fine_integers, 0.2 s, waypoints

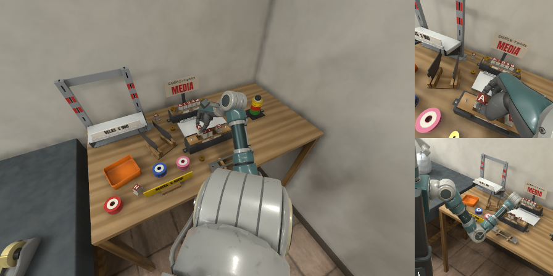R 285 -601 918, 26 27 -93, 71 -70 0, 10, tips 15 29 124, 16 63 125, 7 45 63, -11 43 56, -22 42 51. Base. Head -72 47. Camera 76 -82 1446, 22 -65 -73, -95 -32 0
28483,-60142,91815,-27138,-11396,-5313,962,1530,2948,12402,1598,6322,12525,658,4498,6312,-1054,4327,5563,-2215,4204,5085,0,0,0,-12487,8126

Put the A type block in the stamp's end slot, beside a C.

28656,-60237,89452,-27202,-11020,-4031,0,1621,4376,12008,1744,5101,12161,658,4503,6310,-1077,4361,5540,-2143,4105,5154,-4,0,0,-12341,8153
